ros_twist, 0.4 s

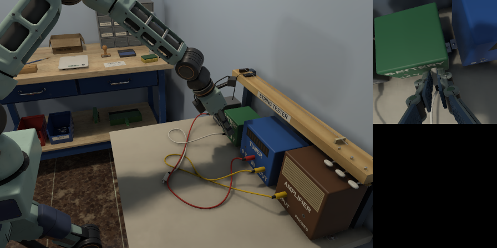R 677 86 884, 50 3 -87, 6 -100 -1, 11. Camera 302 -615 1390, 26 81 -53, 95 -31 1

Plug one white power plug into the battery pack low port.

twist: {linear: {x: -0.017, y: 0.001, z: 0.000}, angular: {x: 0.00, y: 0.00, z: 0.00}}
gripper: {position: 0.000}
